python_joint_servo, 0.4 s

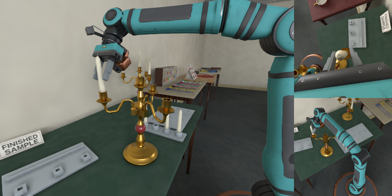R joints -33 5 83 28 88 102, 564 445 346, -20 43 -88, 93 36 -4, 42. Base. Camera 67 605 411, 77 -58 -28, -60 -80 1
arm.servo_j([-0.568, 0.094, 1.452, 0.487, 1.533, 1.774])
arm.gripper.move(0.042)
base.move(0.000, 0.000, 0.000)

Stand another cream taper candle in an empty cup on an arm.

arm.servo_j([-0.477, 0.079, 1.411, 0.491, 1.635, 1.705])
